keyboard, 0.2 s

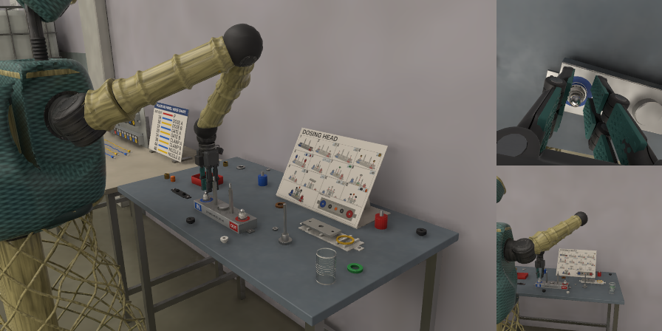R -172 579 1598, 0 100 -1, 60 -1 -80, 24. Base. Camera 668, -1 30 95, 100 4 0

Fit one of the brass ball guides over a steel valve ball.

> a3 r14 w5 z16
